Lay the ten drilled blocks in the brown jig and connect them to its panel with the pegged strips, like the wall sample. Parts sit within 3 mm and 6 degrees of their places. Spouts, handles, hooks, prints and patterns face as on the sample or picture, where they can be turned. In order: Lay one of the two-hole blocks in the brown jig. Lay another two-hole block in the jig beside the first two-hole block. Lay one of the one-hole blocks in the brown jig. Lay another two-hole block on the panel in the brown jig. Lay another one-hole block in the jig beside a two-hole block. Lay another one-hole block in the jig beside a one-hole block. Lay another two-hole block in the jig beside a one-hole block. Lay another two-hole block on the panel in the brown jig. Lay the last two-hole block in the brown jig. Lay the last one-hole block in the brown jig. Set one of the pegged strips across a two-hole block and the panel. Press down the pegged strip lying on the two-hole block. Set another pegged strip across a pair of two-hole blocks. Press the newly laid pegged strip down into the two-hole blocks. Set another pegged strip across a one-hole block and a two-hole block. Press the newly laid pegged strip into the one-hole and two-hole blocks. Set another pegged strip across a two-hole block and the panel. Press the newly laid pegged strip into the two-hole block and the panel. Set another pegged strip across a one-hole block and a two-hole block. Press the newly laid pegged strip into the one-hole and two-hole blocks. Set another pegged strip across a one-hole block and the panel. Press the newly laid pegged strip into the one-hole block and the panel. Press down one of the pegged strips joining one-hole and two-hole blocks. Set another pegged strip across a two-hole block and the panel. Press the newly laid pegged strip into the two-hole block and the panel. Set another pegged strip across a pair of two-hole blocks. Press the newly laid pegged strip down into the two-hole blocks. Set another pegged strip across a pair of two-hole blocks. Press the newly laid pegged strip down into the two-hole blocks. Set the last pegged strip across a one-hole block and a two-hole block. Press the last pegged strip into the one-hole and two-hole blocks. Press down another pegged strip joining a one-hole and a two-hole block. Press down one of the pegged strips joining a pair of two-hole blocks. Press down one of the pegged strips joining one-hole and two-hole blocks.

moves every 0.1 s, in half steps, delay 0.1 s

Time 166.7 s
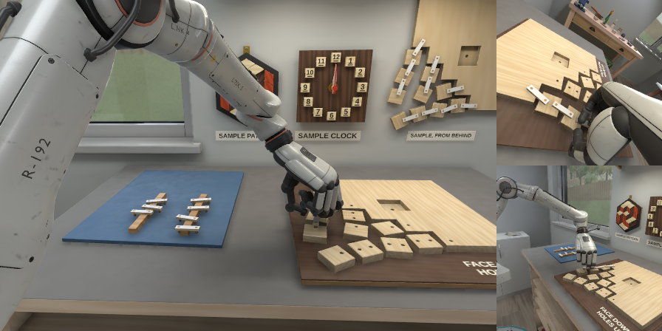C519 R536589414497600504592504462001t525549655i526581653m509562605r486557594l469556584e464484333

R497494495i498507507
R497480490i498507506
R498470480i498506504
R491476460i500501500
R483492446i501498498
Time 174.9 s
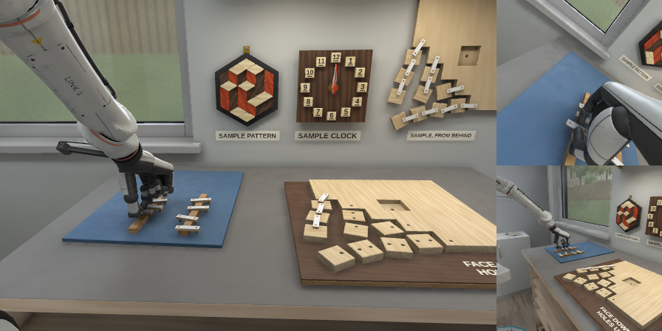C519 R431591426498600501513500599000t525551655i526580656m509562597r486557587l470557578e439468307

Rt501506497m500500496r500501496l500501497
R501496498
R501480498m500500496r500501496l500501497
R507462498500504500500
R534450499500516500500m500501497r499502498l500501498
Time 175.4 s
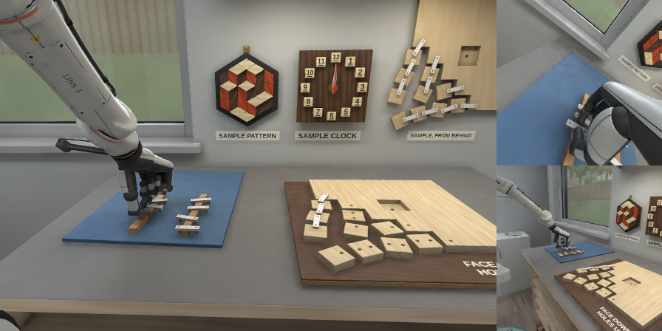C519 R432588426498600501513499599000t525551655i526580656m509562591r486558582l470558574e439468307

R565452498500528500500
R588466498502534501500m500502499r499502499
R601480498502538501500
R604494497499538502500
R604498497497538500500
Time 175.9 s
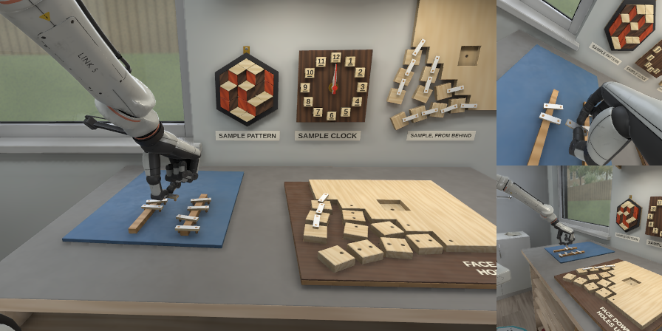C519 R452579426496600502541499591000t525551655i526580656m509564589r486560580l469559573e441467301

R606500497498538499500
R606500497501538498500
R605502496500538500500
R604500497498538499500
R605500499498538499500
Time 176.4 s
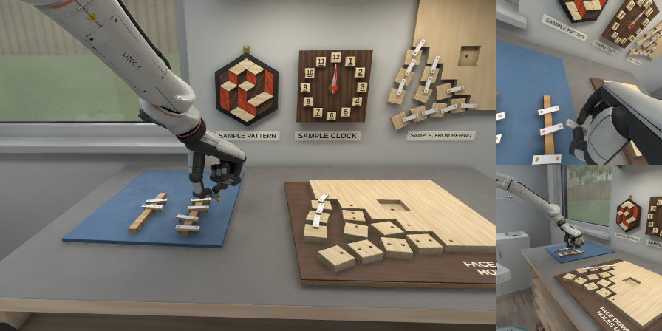C519 R480579426495600503570502572000t525551655i526580656m509564589r485560580l469559573e445468306

R604500497498538499500
R605500496498538499500
R606500497498540499500
R606500497500540500500
R604500497498538499500
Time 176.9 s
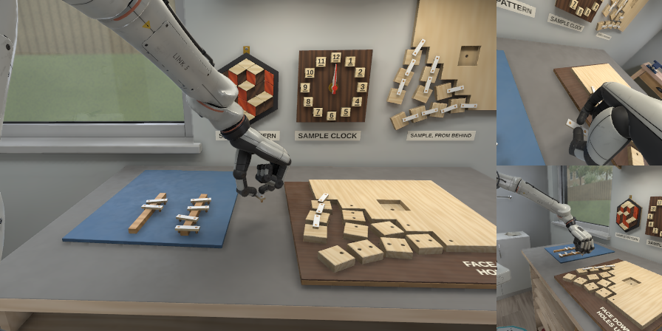C519 R508579425494600504590504543000t525551655i526580656m509564589r485560580l469559573e451471315

R606500497498538499500
R605500499498538499500
R605500499498538499500
R605500499497538500500
R602500496497538500500
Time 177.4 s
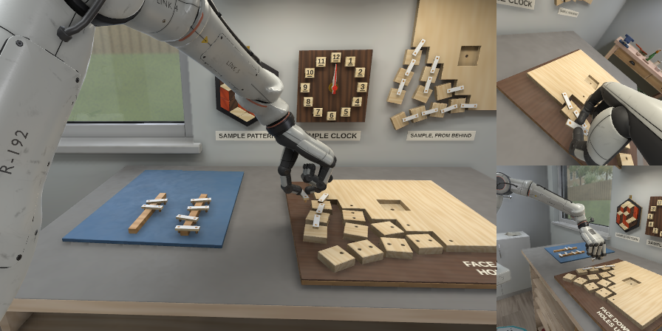C519 R536579425493600504599506509000t525551655i526580656m509564589r485560580l469559573e462479326

R605502496497538500500
R596504497500536500500
R588508498498532499500
R564514496498524499500
R535520497498514499500
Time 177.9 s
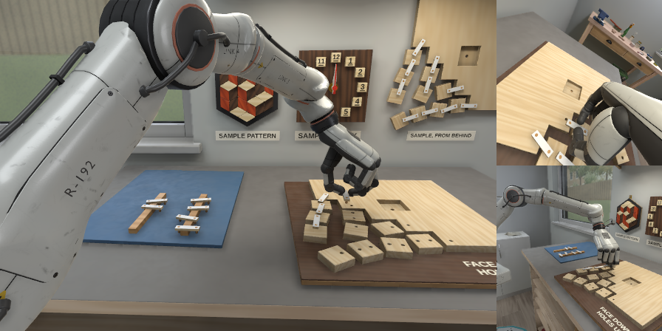C519 R562581425493600505597508476000t525551655i526580656m509564589r485560580l469559573e476494339

R512512497501508498500
hold
R498498499
hold
hold
R500506497500498500500
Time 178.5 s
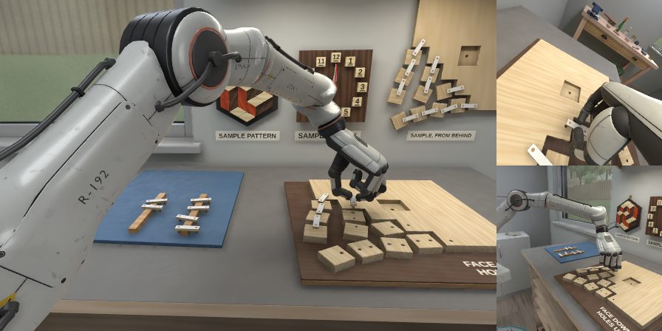C519 R565583425493600505595508471000t525551655i526580656m509564589r485560580l469559573e480499342

R498514496499498502500
R498514496t501507496i500495498r500501499
R500510497
R500508497
R498508496
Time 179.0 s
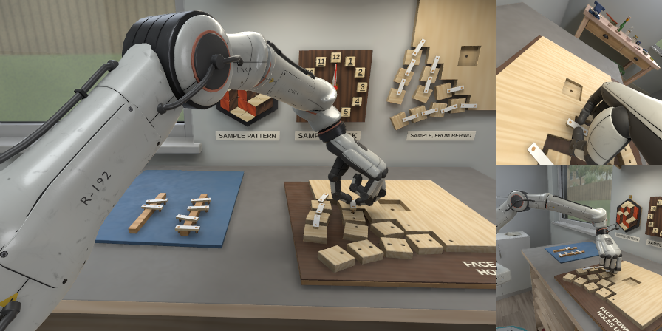C519 R565587425492600505595509472000t525552654i526580657m509564589r486561580l469559572e480500342

hold
hold
Rt501505498i501496498
Rt500502499i500499499
Rt500499500i500501500
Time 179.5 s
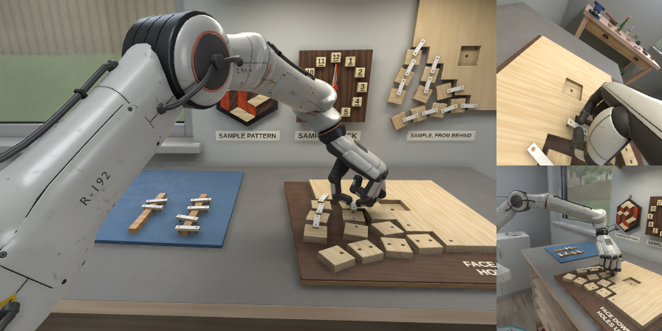C519 R565587425492600505595509472000t524551654i526581657m509564589r486561580l469559572e480499342

Rt500498500
Rt500497500i500502500
Rt500497500i499503500
hold
Rt500501500i500503500m500499502r500499501l500499501
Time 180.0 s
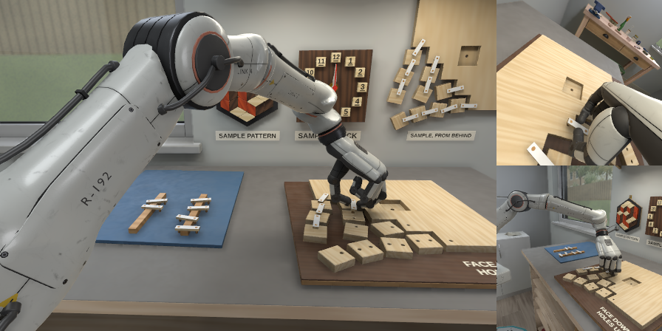C519 R565588425492600505595509472004t524548654i525583657m509564589r486561580l469559572e480500342

R498496499t500501500i500501500m500499508r500500505l500498505
R497488500m500499508r500498505l500498504
R494480508t500500501m500500509r500498510l501498508
R484482523500500497500m499499507l501500505
R476492534499500494500m500498506r500499507l501500504
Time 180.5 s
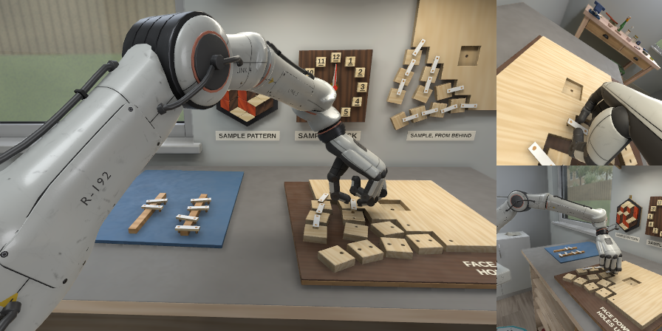C519 R565585426493600505595509472003t524549654i525585657m509562599r486558588l469556579e480500343

R480504525498500496500m500499504l501500502
R494510508m500501503r500499502l500500502
R500518497l500500502
R497524498r500500501l500499502
R497528498i499503502l501499501
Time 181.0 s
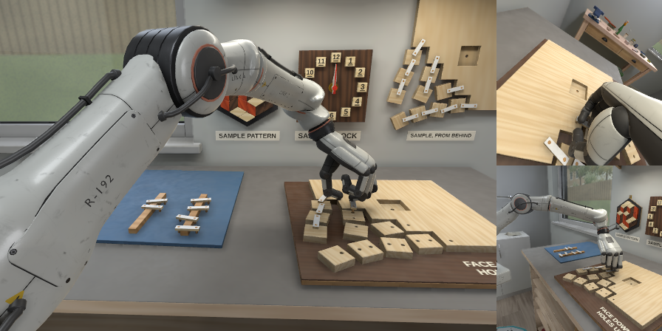C519 R562587431495600504596506472002t524549655i526582654m509562605r486557593l469556583e479503346

R495532496i499504503l501499501
R494530498i499505505
Ri498506506
R495508496i498507507
R497496495i498508507
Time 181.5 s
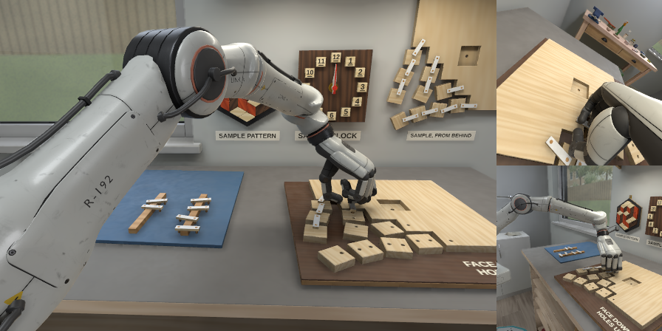C519 R562588431496600504596505472001t524549655i526582653m509562605r486557594l470555585e479503346

R497482490
R498470480i498507505
R492476461i499503502
R486490446i501497498
R489504456i501496496
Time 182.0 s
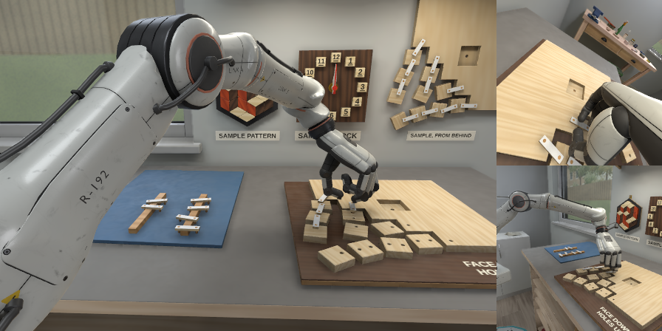C519 R561584426495600504596506472005t524549655i524590661m509562605r486557594l470555585e477495341

R494510478i501496497
R496520492i500498498
R497526498
R496524499
R493524499
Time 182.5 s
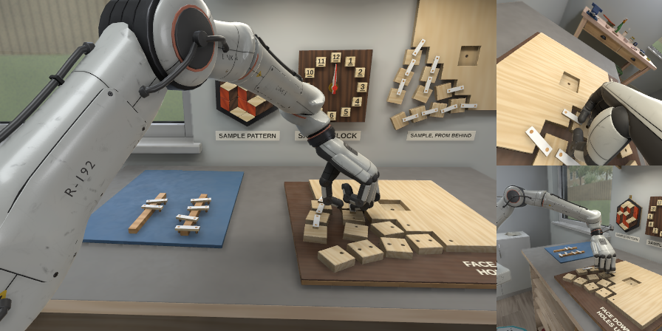C519 R560588421495600504596506471002t524549655i526584655m509562605r486557594l470555585e476494340

R493524499
R493522499i499501504
hold
Ri499502505
R493520499i499503505
R493510499
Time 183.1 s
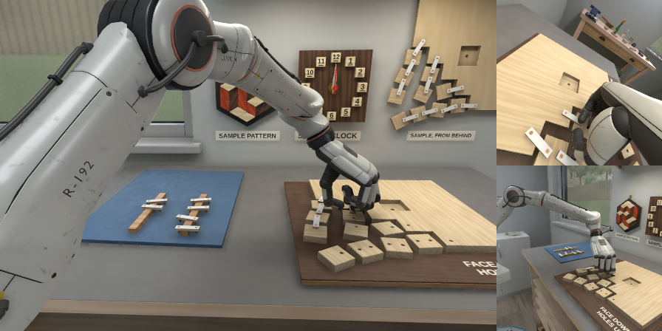C519 R560588421497600505596504471002t524549655i526583655m509562605r486557594l470555585e476494340

R494500498i499504505
R496488499
R496480499t500498500i499505503
R486474499500496500500
R472474501500490500500i500500498
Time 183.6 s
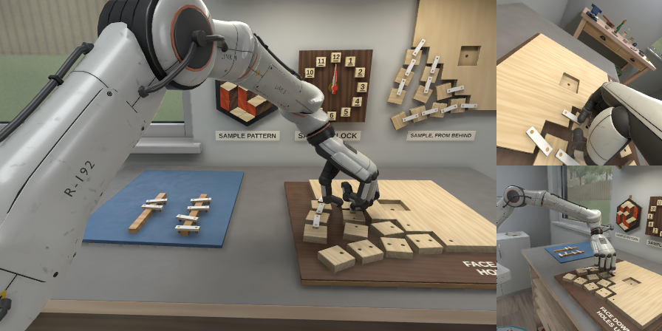C519 R559586421495600504596506472005t524548655i525588660m509562605r486557594l470555585e475493339

R443482501500480500500i500498497
R422492505502470501500
R408496507503464500500i500499499
R408496507501464498500
R407498506502464501500
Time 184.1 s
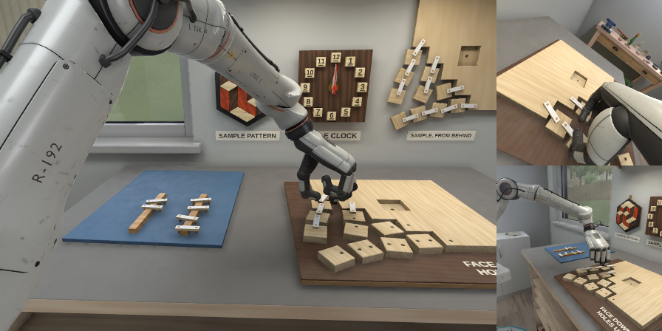C519 R544583423495600503600505492006t524547655i525587657m509562605r486557594l470555585e467484332

R404498506502464501500
R407498506502464501500
R405496507502464501500
R408496507502464501500
R407498506502462501500
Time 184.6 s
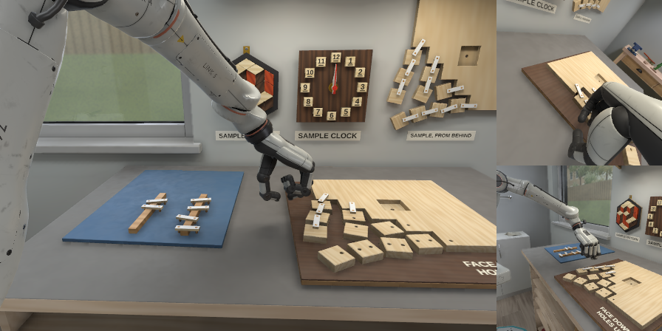C519 R516583425495600502595504529006t524547655i525587657m509562605r486557594l470555585e454474320

R408498504502464501500
R407498506502464501500
R407498509502464501500
R408500507502464501500
R409498505502464501500
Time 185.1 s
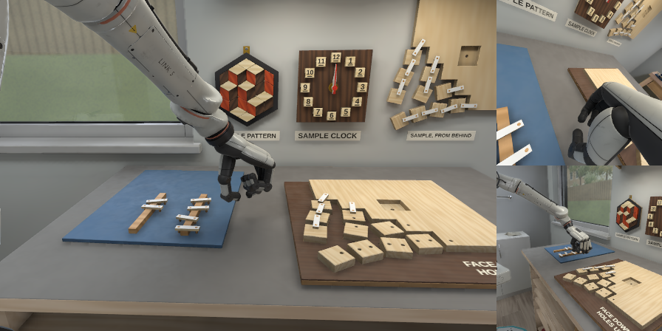C519 R491583427495600501580503560006t524547655i525587657m509562605r486557594l470555585e448470313

R408498507502464501500
R407498509502464501500
R408500507500464500500
R407498509500464500500
R410498508502464501500
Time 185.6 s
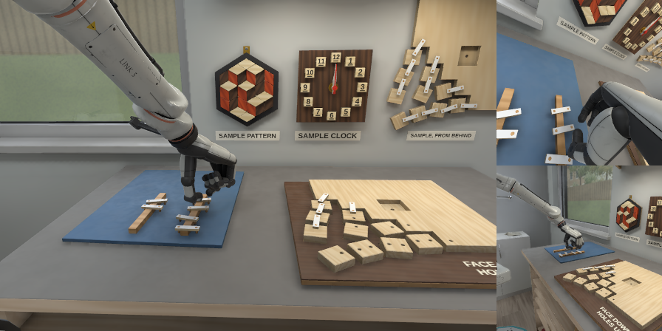C519 R469583429497600501558501582006t524547655i525587657m509562605r486557594l470555585e444468309

R408500507502464501500
R408500507502464501500
R411504509502464501500
R418508507502466501500
R442514506502476501500
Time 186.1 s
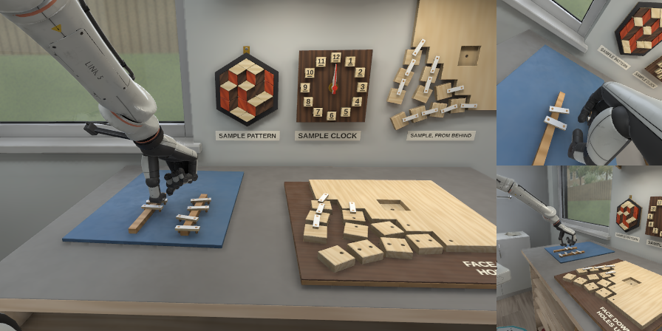C519 R442583431499600501524500597006t524547655i525587657m509562605r486557594l470555585e440468308

R466518504502484501500
R486514502
hold
hold
hold
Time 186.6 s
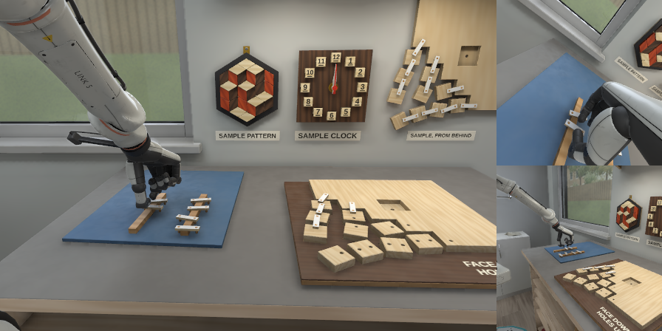C519 R435587432498600501515499599006t524547655i525587657m509562605r486557594l470555585e440469310

R502504504499502502500
R503512510
R502516507
R502516501
R501510498
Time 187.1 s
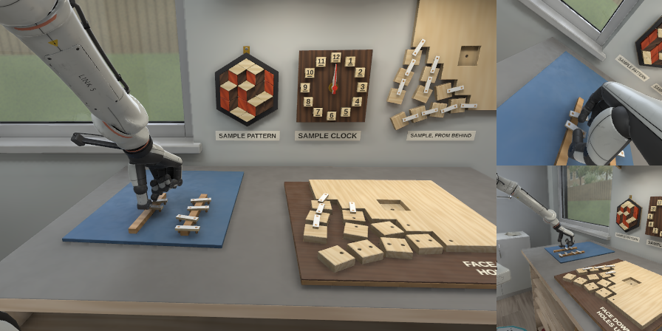C519 R435589433498600500515500599006t524547655i525587657m509562605r486557594l470555585e440470313

R501506498
hold
hold
hold
Rt500503500i500497500
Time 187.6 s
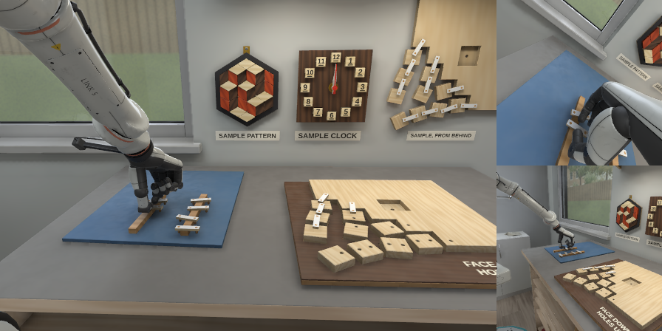C519 R435591433498600501515500599006t524547655i525586657m509562605r486557594l470555585e440470313

Rt500505500i501495500
Ri501495500
Rt500504500i501495500
Rt500503500i500495500
Rt500503500i500495500
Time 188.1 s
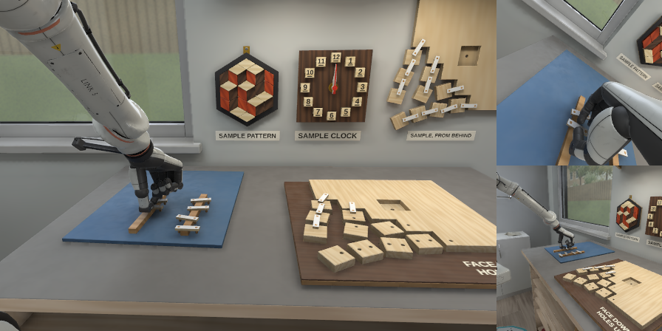C519 R435591433498600500516500599000t524552655i526581657m509562605r486557594l470555585e440470314

Rt500501498i500498498
Rt501503497i501496497m500500497r500500497l500501497
Rt501505496i501494496m500499495r500500496l501500496
Ri501495497r500500496l501501496
Rt501507497i501494497m500500495r500500496l501501496
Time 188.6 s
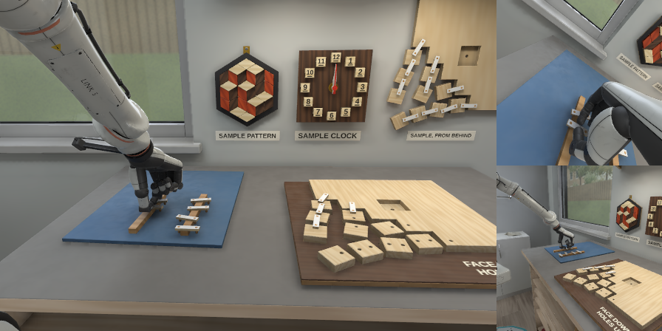C519 R435591433498600500516500599000t524551655i526580657m509562602r486557591l470556581e440470314

Rm500500495r500500496
Rr500500496l501501497
R501494498m500500496r500501496l500501497
R501480498m500500496r500501496l500501497
R507464498500502500500
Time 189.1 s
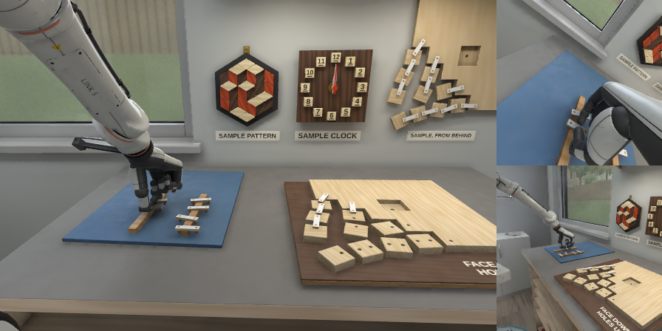C519 R435590433498600500516500599000t524551655i526580657m509562595r486558585l470558576e440470313

R531454493500514500500m500501496r499501496l500501497
R558452487500526500500
R580464482500534500500
R596480478500536500500m500502498r500502499l500501499
R600494476500538500500
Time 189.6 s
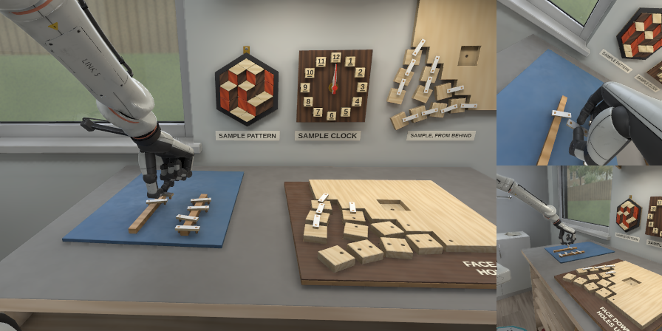C519 R446580431497600501532500595000t524551655i526580657m509563590r486558581l469559573e441468307

R601498478498538499500
R601498478498538499500r499502499
R600498479498536499500
R601500478498536499500
R601500478500536497500
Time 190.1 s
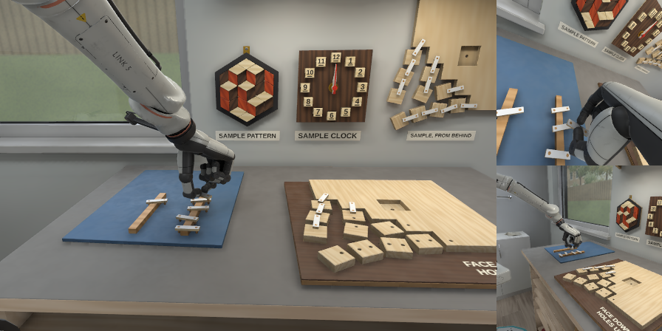C519 R476579426496600502564501576000t524551655i526580657m509565589r485561580l469560572e445468306

R598500478500536497500
R601500478500538497500
R600500479498538499500
R600500479497536498500
R601500478497536498500
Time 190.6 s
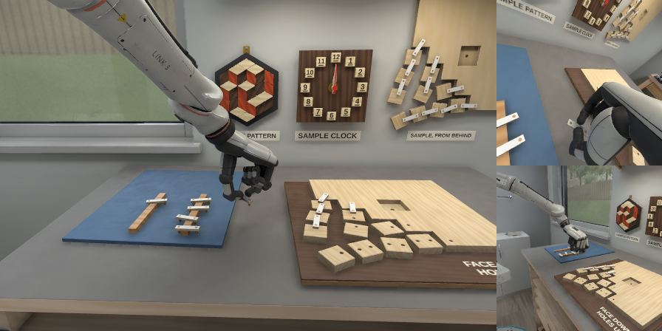C519 R503579420496600503586502550000t524551655i526580657m509565589r485561579l469560572e450469310

R598500478500536497500
R598500478500538497500
R601500478498538499500
R597500480497536498500
R601500478498536496500
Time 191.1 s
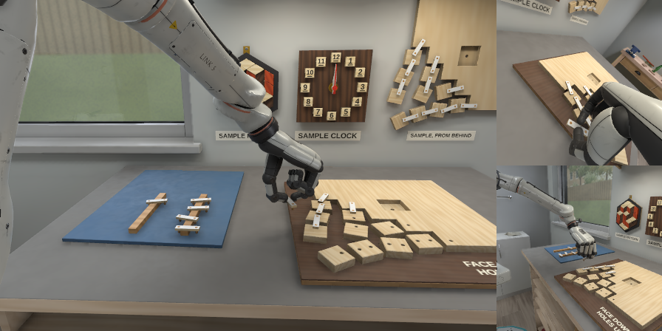C519 R530579415496600503598503518000t524551655i526580657m509565589r485561579l469560572e459474318

R598500478500536497500
R598500478498538499500
R593504479498536499500
R582510483498530499500
R558516487498522496500
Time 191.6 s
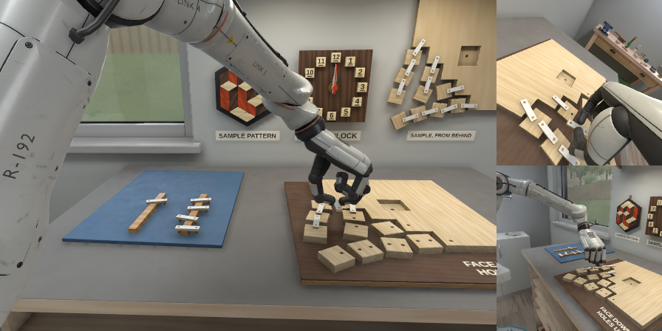C519 R553580410497600503599504488000t524551655i526580657m509565589r485561579l469560572e468480326

R532520492498514496500
R509514495500506497500
hold
R498498499
hold
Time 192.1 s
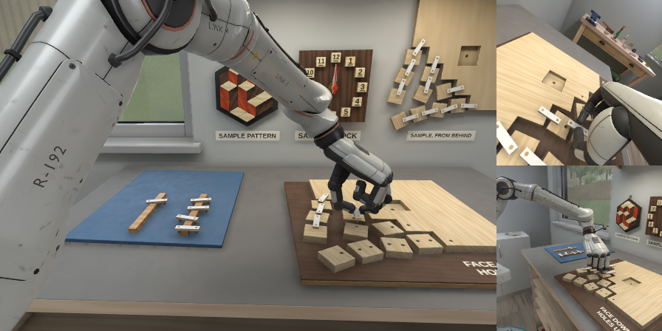C519 R562584408498600502597502477000t524551655i526580657m509565589r485561579l469560572e473485330

hold
hold
hold
R496498499
hold
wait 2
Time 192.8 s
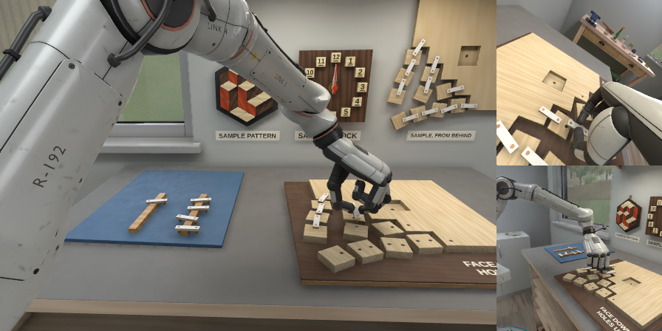C519 R562584408498600502597502477000t524551655i526580657m509565589r485561579l469560572e473485330

R498506496500502500500
R498514496500502503500
R497514498
R497508498500500500500
R497506498
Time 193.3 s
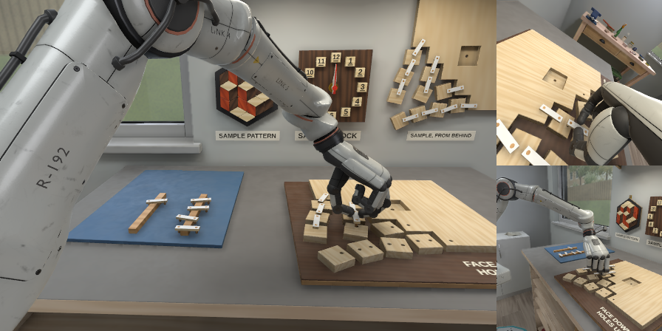C519 R561587408497600502597503476000t524551655i526580657m509565589r485561579l469560572e474486331

R498506499
R498506499
hold
hold
Rt501505498i501495498
Rt500502499i500498499
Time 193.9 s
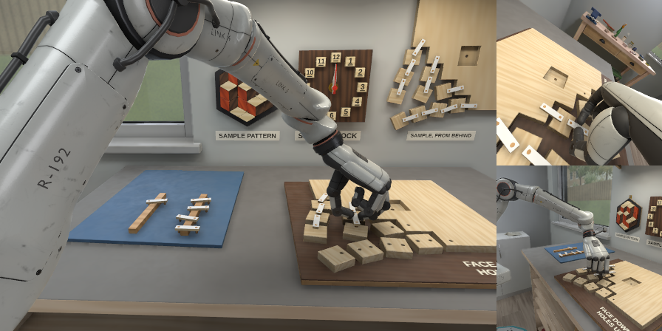C519 R562588408497600502597503476000t524551655i526580657m509565589r485561579l469560572e474486331

Rt500499500i500501500
Rt500498500i500502500
Rt500497500i500503500
Rt500497500i500503500
Rt500499500i499503500m500499504r500499502l500499502
Rm500499508r500500505l501497507
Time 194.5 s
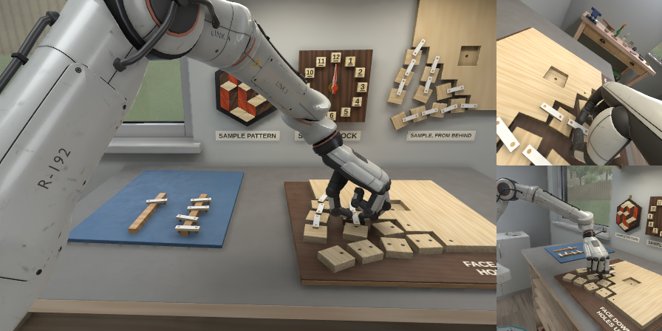C519 R561588408497600502597503476004t524549655i526583657m509565589r485561579l469560572e474486331

R498496499m500499508r500498505l501498505
R497490500m500500509r500497509l501498507
R493484505m500500504l501498505
R485486519500500503500m499500503r500501505l501499505
R478494531502500504500m499500503r500500503
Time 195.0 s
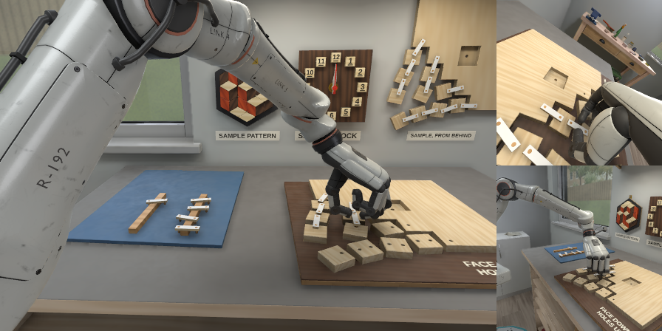C519 R561586409497600502597503476004t524548655i525585657m509563600r486557590l469556582e473486331

R483506522r500500503l501500502
R492510507m500500503r500499502
R497516498m500500503
R497516498r500499501
R494520498m500499502
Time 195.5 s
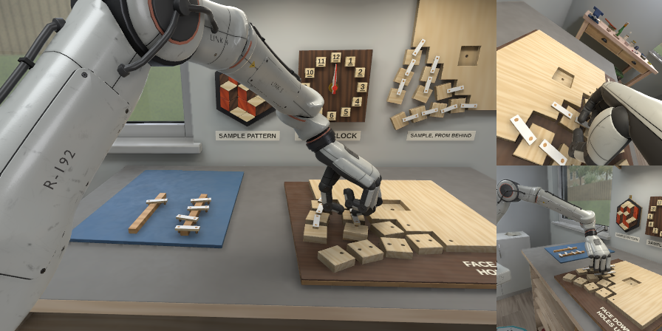C519 R558588413496600503597505476004t524548655i525585656m509562604r486558593l470556584e474488333

R494526498
R493526499m500500501
Ri499501504
R493510499i499502505
R494496498
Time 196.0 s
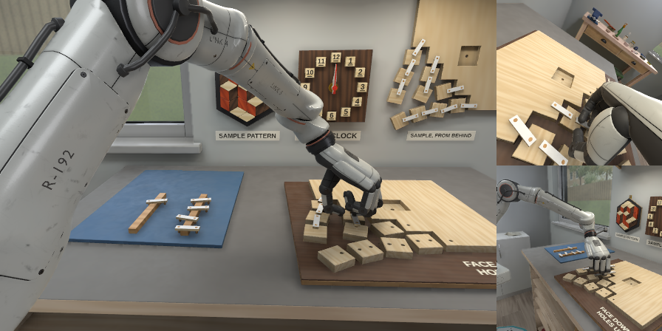C519 R559589413497600504597504476002t524548655i526583653m509562605r486557594l470556584e474488334

R493486492i500502505m499500500
R495478483i500502503
R492480461
R489490446i499499498m501500500
R490504457
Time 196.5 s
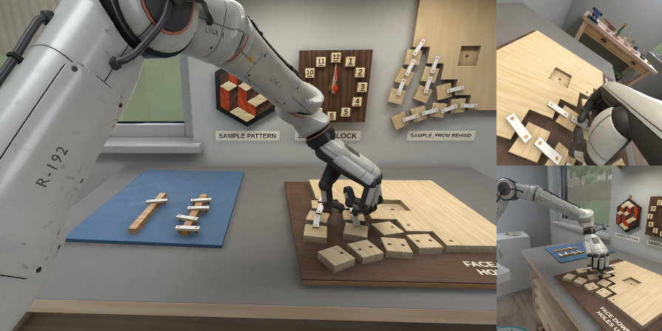C519 R557585408496600503597505476004t524549655i526586659m508562605r486557594l470556584e471483328

R494512478i500499498
R498518493
R497520498
R496522499
R493524499499500502500
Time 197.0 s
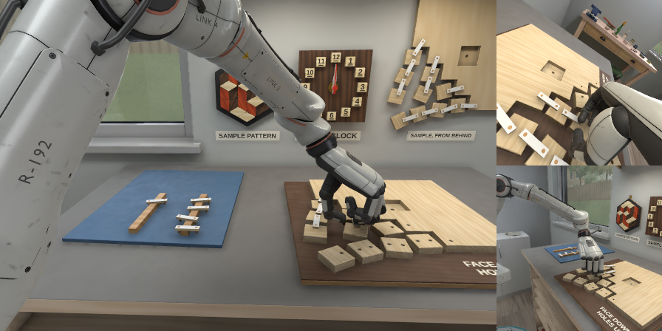C519 R556588404496600503597505476003t524548655i526584656m509562605r486557594l470556584e471482327

R493524499
Ri499502503
Ri499503504
Ri498504505
R493520499
R493510499i498504506
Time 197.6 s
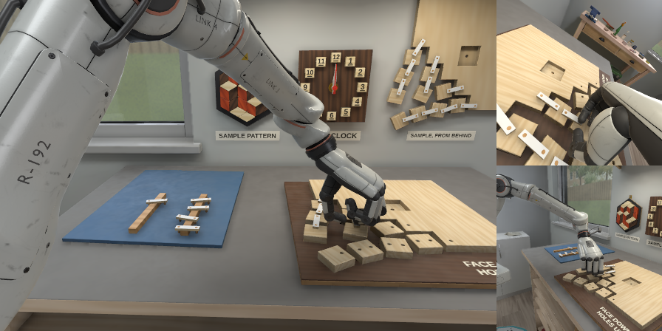C519 R557588404497600504597503476002t524549655i526583654m509562605r486557594l470556584e471482327

R496500499i498504506
R496488499i498504505
R494480498t500498500i498506504
R486476499499496502500
R470476502500488500500i500500498
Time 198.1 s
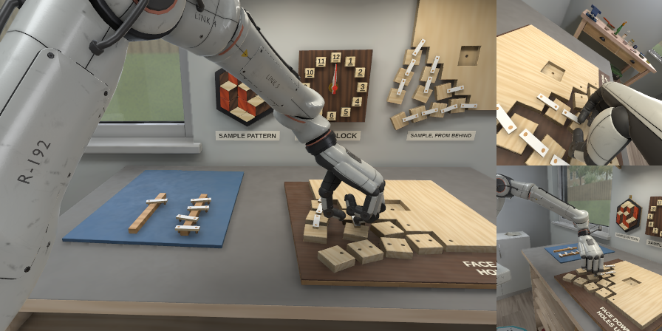C519 R556586404496600503597505476005t524548655i524588660m509562605r486557594l470556584e470482327

R445484505500478500500i501497496
R427492509503468500500
R417494509503462500500
R417496509502462501500
R416498510502462501500
